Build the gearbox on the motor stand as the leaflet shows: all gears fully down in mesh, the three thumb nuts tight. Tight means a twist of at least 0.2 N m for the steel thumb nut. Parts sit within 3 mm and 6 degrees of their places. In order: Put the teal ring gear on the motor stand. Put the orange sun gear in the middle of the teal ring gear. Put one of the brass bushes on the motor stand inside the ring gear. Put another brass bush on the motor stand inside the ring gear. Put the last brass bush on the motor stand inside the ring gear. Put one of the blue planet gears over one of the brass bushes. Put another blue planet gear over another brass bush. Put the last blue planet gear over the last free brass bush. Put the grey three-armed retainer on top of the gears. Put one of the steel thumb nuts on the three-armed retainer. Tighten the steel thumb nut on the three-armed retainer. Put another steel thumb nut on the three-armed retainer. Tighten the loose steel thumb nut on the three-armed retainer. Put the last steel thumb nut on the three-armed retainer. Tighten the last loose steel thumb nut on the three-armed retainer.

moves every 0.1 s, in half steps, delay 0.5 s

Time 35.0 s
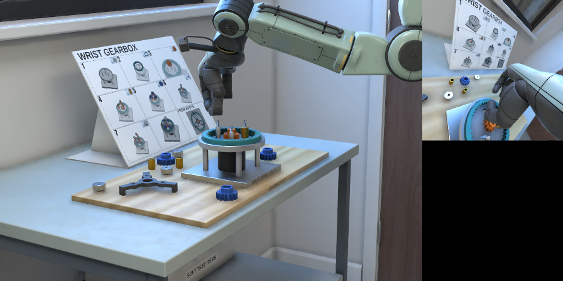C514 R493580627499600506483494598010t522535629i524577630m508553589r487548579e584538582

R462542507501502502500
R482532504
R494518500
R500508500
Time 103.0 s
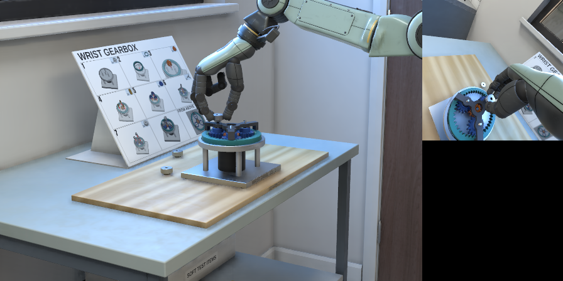C514 R502575622499600500401499517017t519538649i530574650m508574650r486552567e606530578

R498500501502554499500
R497502499502556499500
R497500499500558500500
R498502501500564500500
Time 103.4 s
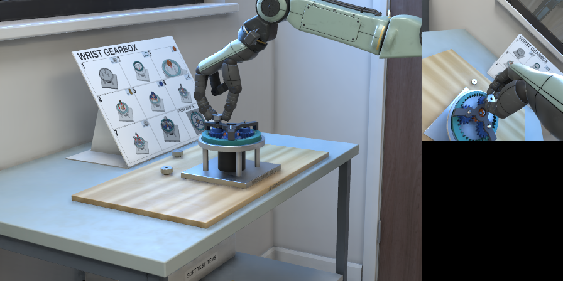C514 R502575622499600501416499554017t519537649i530573650m508573650r486552567e609530577

R498502501499570498500
R498500501499576498500
R498502501499582498500
R498502501499578498500
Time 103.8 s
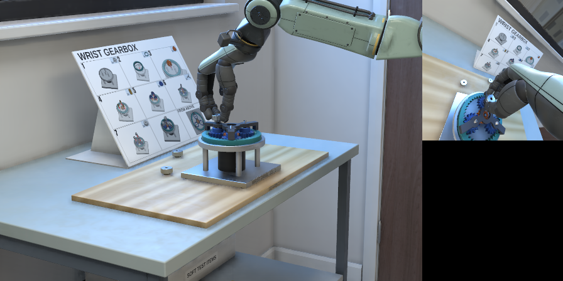C514 R502575622499600502446498584017t519537649i530573650m508573650r486552567e605530579

R498500501499564498500
R498500501499544496500
R498500501499520496500
Rt504515496
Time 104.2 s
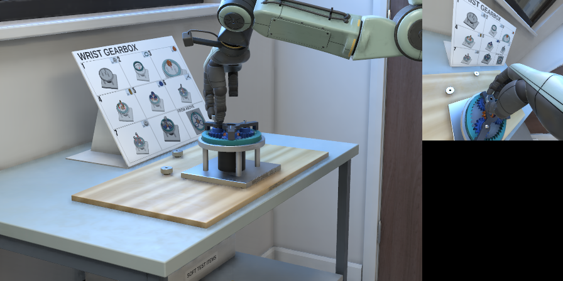C514 R502575622499600502501498600017t519537649i530573650m508573650r486552567e591529580

hold
hold
Rt501507498i500497499m500497499
R498500501498496501500t499500500i500499500m500500501
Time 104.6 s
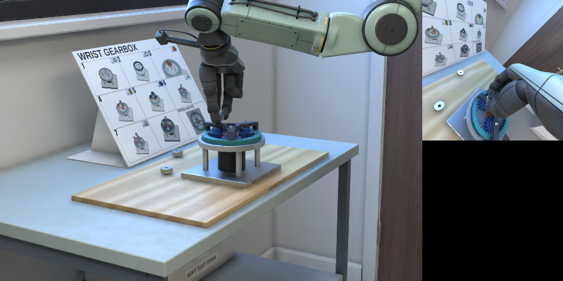C514 R502575622501600503534497594017t518537648i530573650m508574650r486552567e580527581

R498500501498488501500t499499500i500501500m500501500
R500500500500474500500
R500502500500448500500t500499500i500501500m500501499
R502502499500424500500i500501500m500501500
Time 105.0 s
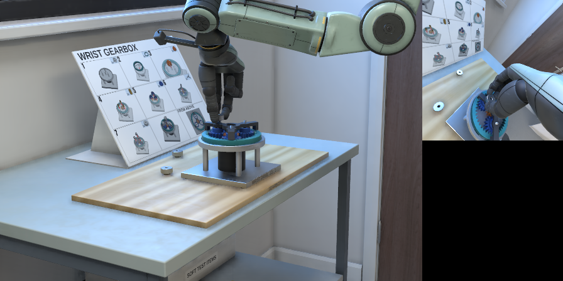C514 R502575622501600502534498594017t519537649i530574650m508574650r486552567e580527581

R504500499500418500500t500496500i500505500m500504500
R504500499500422500500t500496500i500504500m500504500
R502500499499428503500m500504500r500499502
R502500499499434503500t501499500i500501500r500497507
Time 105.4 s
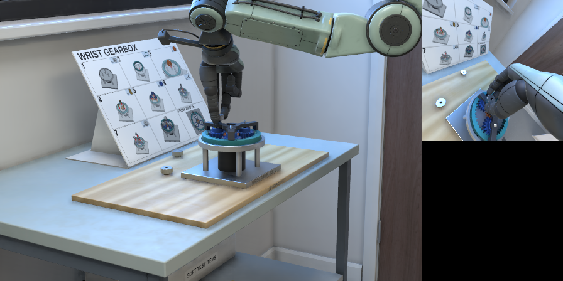C514 R501575622501600502512498599021t518535649i530575650m508576650r486552567e587529581

R503500501501438502500t501501500r500497508
R503500501501440502500r500498508
R502500499498444501500i500501500r500499505
R502502499498448501500r500500504
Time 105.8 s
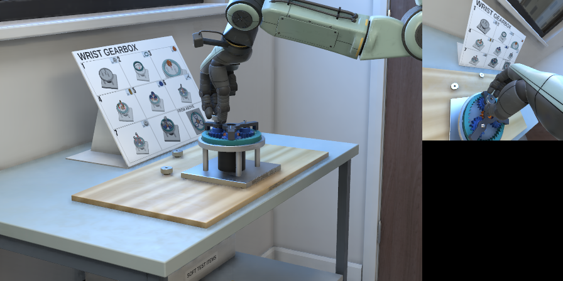C514 R502575622500600501455499589029t518531649i530579650m508580650r486552568e603530579

R501502502500448500500r500500502
R501500502500448500500
R499498503499448503500
R501500502498446501500
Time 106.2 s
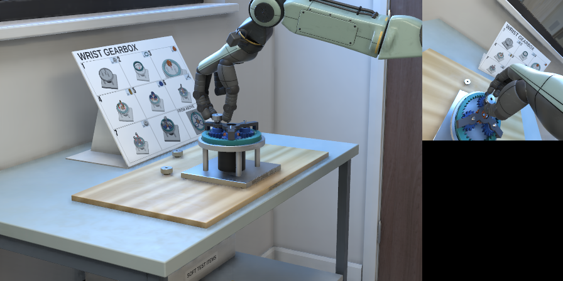C514 R502575622500600501420499560029t519532649i530580650m508581650r487549577e609530577

R501500502500444500500
R501500502500440500500
R500500500497434499500
R498500501497428499500
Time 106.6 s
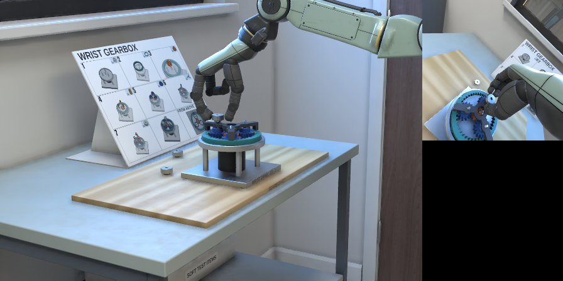C514 R502575622499600501403498525029t519532649i530580650m508581650r487549579e607530577

R499500503499424498500
R501500502499418498500
R501500502499412498500
R499500503499416498500
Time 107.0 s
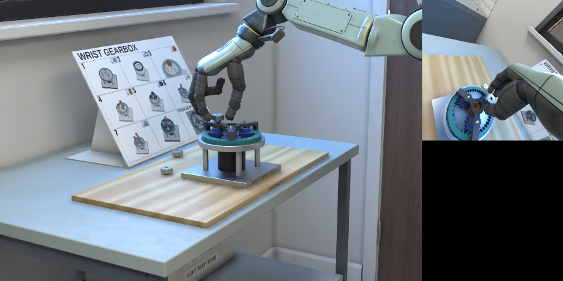C514 R502575622498600500402498478029t519532649i530580650m508581650r487549579e600530583

R498500501499430496500
R500500500499454496500
R500498500499480498500
R502498499499494498500
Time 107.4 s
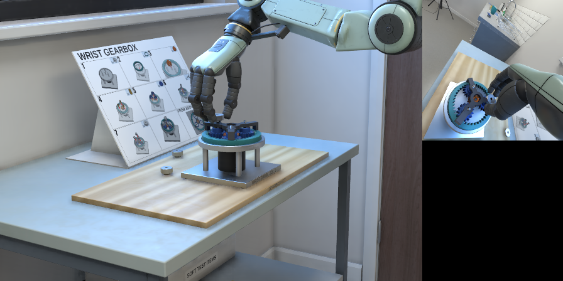C514 R502575623498600500433499426029t519532649i530580650m508581650r487549579e586527595

hold
hold
R500502500499502498500t500504500i500497500m500496500
Rt500506500i500496500m500494500
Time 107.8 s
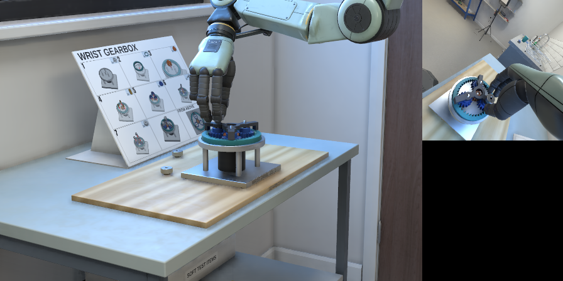C514 R502575623499600499464498407029t519532649i530580650m508581650r487549579e576524601

R500502500500502500500i500496500m500494500
R500500500500504500500t500505500i500495500m500495500
R502500499500512500500t500500499i500495500m500499499
R502500499500524500500t501509497i500497499m500495497r500500499
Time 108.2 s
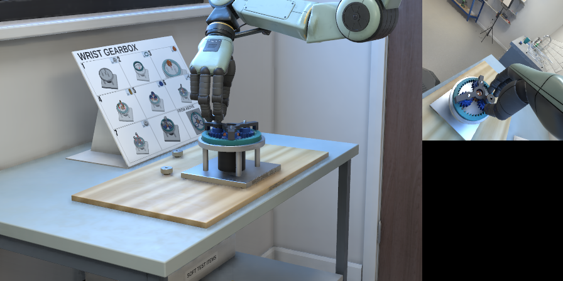C514 R502575623500600498464498407028t519533649i530580650m508580650r487549579e576523602

R502500499500554500500t502518495i499494498m499491496r500500496
R502502499502580499500t503518495
R501500497503588501500t502516495i499495498m500493497r500500496
R501500497501586502500t502516495i499493498m500492497r500500497
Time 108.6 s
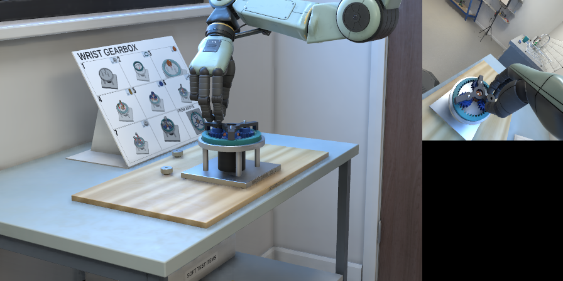C514 R502575623500600498460498408019t519537649i531575650m508575651r487549579e577524601

R499500498501582502500t502518494i499492497m500491496r500500497
R499500496503576501500r500501497
R499500496503568501500i499493498m500491497r500501497
R499498498501562502500t503518494r500501497
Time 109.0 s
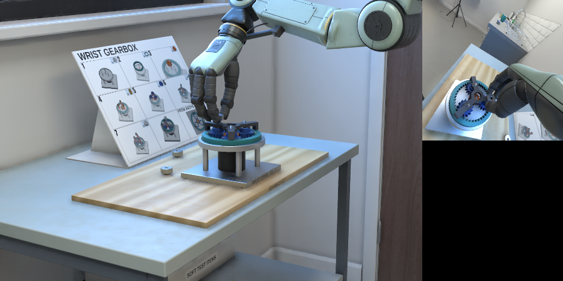C514 R502576623500600499420499440017t519539648i531575650m508574650r487549575e589528592

R499498498501560502500t503519494r500501497
R497500497503556501500t503518494
R497500497502554499500t503517495r500501498
R497500499502554499500r500501499
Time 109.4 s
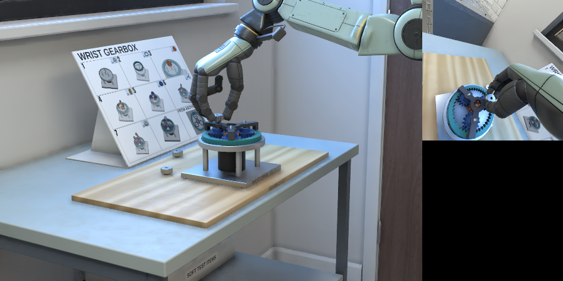C514 R502576623500600499400499494016t519539648i531574649m508574649r487549571e602530581

R497500499502554499500
R497500499503552501500t502517495m499492497
R497500499501554502500t502516495i498494498
R497500499500556500500m499493497
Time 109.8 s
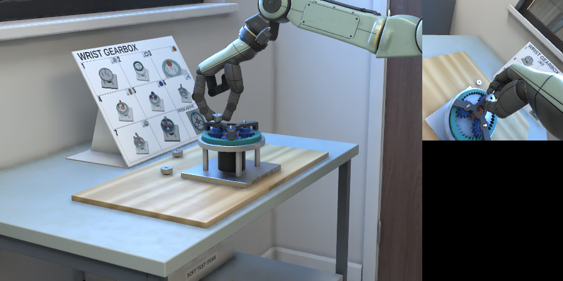C514 R502576622499600500407499537016t519539648i531574650m508574650r487551568e608530577

R496500499501558497500m500493497
R496500499501564497500
R496500499500570500500
R496500501500576500500
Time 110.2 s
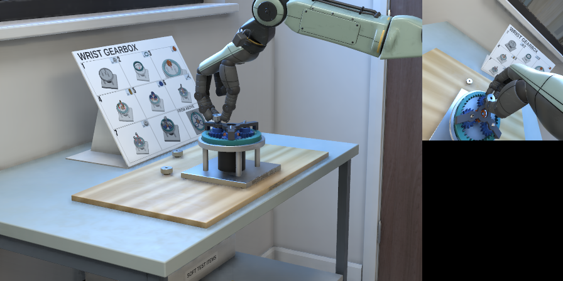C514 R502576622499600501429498571016t519539648i531574650m508574650r486551568e609530578

R496500501501582497500
R496500501501578497500
R496500501501566497500t502518495i499493498
R496498501499546498500
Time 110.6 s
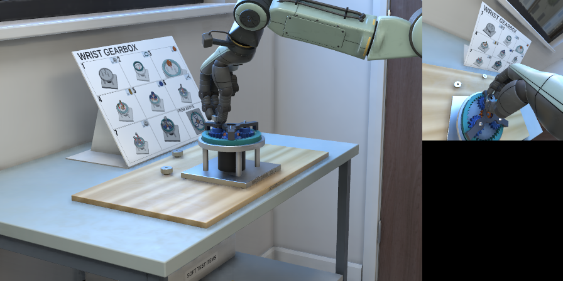C514 R502576622499600501470499595016t519539648i530575649m508574650r486551568e600530580

hold
R499498503499504498500
hold
Rt503516495
